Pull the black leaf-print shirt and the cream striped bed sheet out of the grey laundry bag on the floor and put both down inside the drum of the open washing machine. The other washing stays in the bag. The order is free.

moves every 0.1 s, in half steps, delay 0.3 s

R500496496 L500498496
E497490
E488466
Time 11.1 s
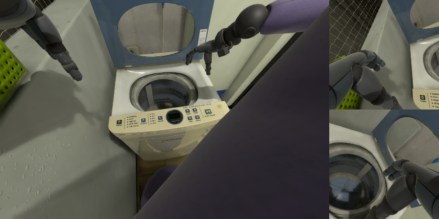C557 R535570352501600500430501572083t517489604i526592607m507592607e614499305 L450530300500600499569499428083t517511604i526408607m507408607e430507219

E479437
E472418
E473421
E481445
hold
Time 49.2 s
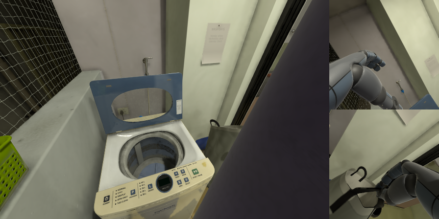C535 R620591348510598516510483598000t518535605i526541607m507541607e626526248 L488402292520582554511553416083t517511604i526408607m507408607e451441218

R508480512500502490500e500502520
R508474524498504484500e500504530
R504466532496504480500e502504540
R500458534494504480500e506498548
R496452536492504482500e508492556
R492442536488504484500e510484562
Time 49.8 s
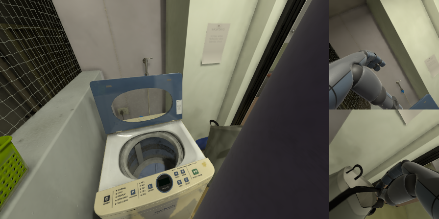C535 R622589352519597515510483598000t518535605i526541607m507541607e625528251 L488403292520582554511553416083t517511604i526408607m507408607e451441218

R488436536486506488500e510478568
R486428534486506492500e512470568
R486422532486504496500e512464566
R488414530486504502500e512462560
R490408526488502508500e510462554
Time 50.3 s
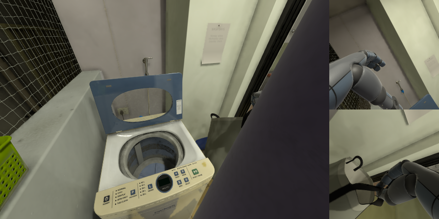C535 R620576363535594502513493599000t518535605i526541607m507541607e627524268 L488403292520582554511553416083t517511604i526408607m507408607e451441218

R492402520488500512500e510462544
R494396516492498514500e506470536
R498392512496496518500e496492526
R500390506498492522500
R504384502502490524500
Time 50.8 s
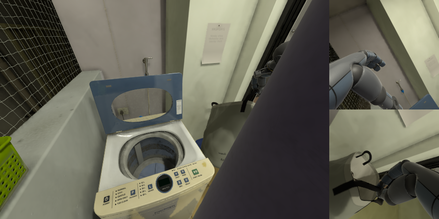C535 R618558370530595492514504599000t518535605i526542607m507542607e630517278 L488403292520582554511553416083t517511604i526408607m507408607e451441217

R508382498508486524500
R510382492512484524500
R510382486514484522500
R510380484516482520500
R508378482518482520500
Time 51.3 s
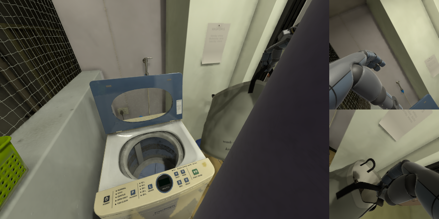C535 R618532372511599495503504600000t518535605i526542607m507542607e630514282 L488403292520582554511553416083t517511604i526408607m507408607e451441217

R506382478520480518500e504488508
R504384476524478518500e504486508
R500388474524478516500
R496390474524476516500
R492396472524476514500
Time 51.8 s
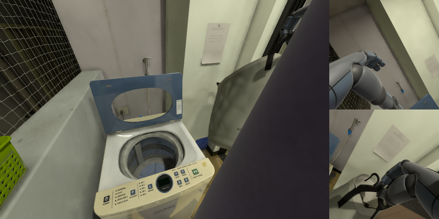C535 R620502368492599514483485597000t518535605i526541607m507541607e631511284 L488403292520582554511553416083t517511604i526408607m507408607e451441217

R488400468524476514500e498486518
R480404466524474512500e502482514
R474410464522472512500e498482518 L500500492
R468416462520470512500 L500504492500498498500e496494496
R460422462520468512500 L498508494498496498500e492494492
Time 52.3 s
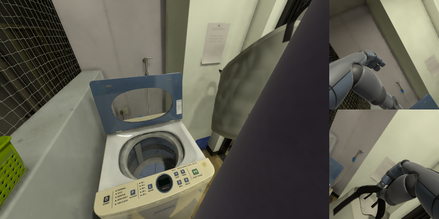C535 R617480363478593531467463587000t518534605i526541607m507541607e630508288 L488403292520582554511553416083t517511604i526408607m507408607e451441217

R454430460518468510500 L496510494498496498500e494498494
R450436460516466508500 L496514494498496496500e492502496
R446444458514464508500 L496520496498494494500e490504496
R442450458512464506500 L496522496496494494500e490504496
R440458460510464502500i500478484 L494526496496492494500e488504496
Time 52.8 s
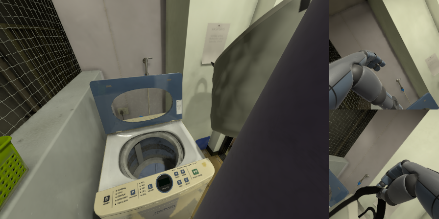C535 R604461354459583538447444564000t518534605i526540607m507540607e628504295 L488406292520582553514551415083t517511604i526408607m507408607e448441216

R438462462508462500500t504533481 L494530496496490494500e486502494
R438468466506462500500 L494532496494490494500e484500488
R436476472504462498500 L494536496494490494500e484498486
R434482476504462496500 L492538496494490492500e482500486
R434484480504462494500 L492540498494488490500e484500486
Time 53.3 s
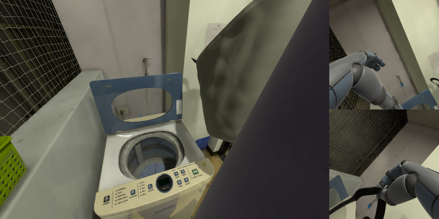C535 R589453346447579530432439541000t517534606i526540607m507540607e626501300 L486413293520583552523547415083t517511604i526408607m507408607e445442214

R434486484504464492500 L492544498494486490500e486498486
R434488488502464492500 L492546498494486492500e486498486
R434488490502464490500 L492546498492486492500e488498488
R434490492504464490500 L490550498492486490500e490496488
R434490492504466490500 L490552498492486488500e490504492
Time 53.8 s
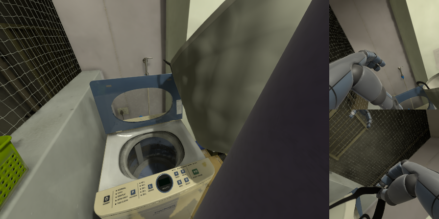C535 R571452342445582514419443513000t517533606i526540607m507540607e624496306 L485425294521585549536540416083t517511604i526408607m507408607e439442209

R436490494506466490500 L490552498492486488500
R436490496508466488500 L490554500492484490500
R438488496508468488500 L490554500492484490500
R438486496510468488500 L490554500492484490500
R440486496512470490500 L490554498492484488500
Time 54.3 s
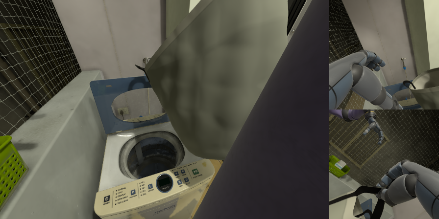C535 R553453342451587500414452484000t517533606i526540607m507540607e619486313 L482439295523586545550529419083t517511604i526408607m507408607e436443207

R442486496512470490500 L490554498492484488500
R444484496514470490500 L490554498492484490500
R444482496516472490500 L492552500492486490500e500518510
R448482496516474492500 L492552500492486490500
R450482496518476494500 L490550498492486490500
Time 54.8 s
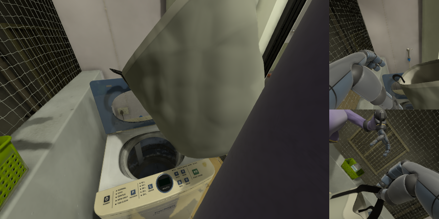C535 R537453342461592497418464455000t518534606i526540607m507540607e610473321 L479455296525587542565517426083t517511604i526408607m507408607e434450209

R454482496520476494500 L492548498492486490500
R456480496520478494500 L492546498492486490500e502514508
R458480496522480496500 L494544498494486492500e502500502
R462480498522482498500 L492540498494488492500e500500500
R466478498522482498500 L494538498494488492500e500510504
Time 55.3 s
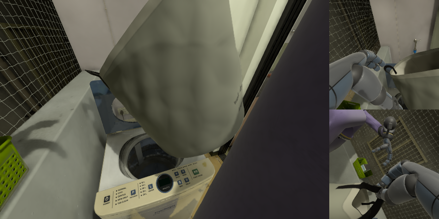C535 R523452343468595503429478433000t518534606i526541607m507541607e598461326 L477469297528588539575505434083t517511604i526408607m507408607e433456211

R468478498522484498500 L494536498494490492500
R470478500522486500500 L494534498494490492500e502512506
R474480500520488502500 L494530498496490494500e502500502
R478478500520488502500 L496526496496492496500e504494502
R484478500518490500500 L498522496496494496500e502500502
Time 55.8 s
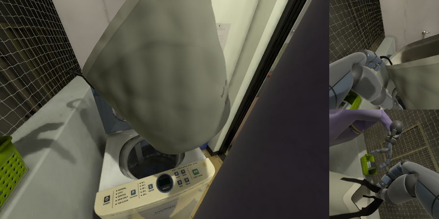C535 R512450345468593517441494420000t518534606i526541607m507541607e588453327 L475481298531588537582496443083t517511604i526408607m507408607e433458211

R486478500516490500500 L496518496498494494500
R488480502514492502500 L496516496498494496500
R490480500512494502500 L498512496498496498500e504500504
R496482498508496500500 L500508496498498498500e506490502
R500484496 L502502494e506484500
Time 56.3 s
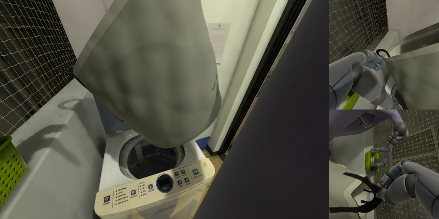C535 R506448348465590528449506414000t518534606i526541607m507541607e582448327 L474488299532587536585490449083t517511604i526408607m507408607e433458211

R502486494504498500500 L500500494500498500500
R502486492
hold
hold
hold
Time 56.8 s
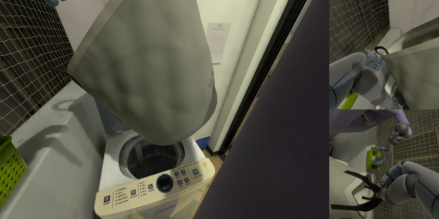C535 R505447349464588531451510414000t518534606i526541607m507541607e579447327 L474490299532588536586488451083t517511604i526408607m507408607e434456211

hold
R504486488 L502498492
R504486486 L504498492
hold
hold
